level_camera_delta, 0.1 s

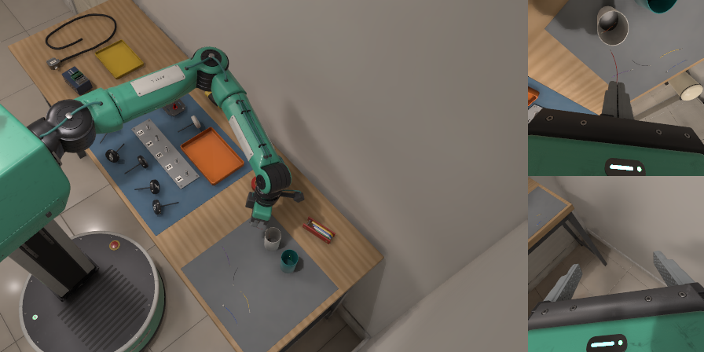R -460 1182 -57, 80 60 1, -3 5 -100, 110. L 24 1222 545, -21 96 -17, -12 -19 -97, 0. Camera 1389, 4 87 50, 100 -4 0

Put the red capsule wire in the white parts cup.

R500500500 L524503496499520516501
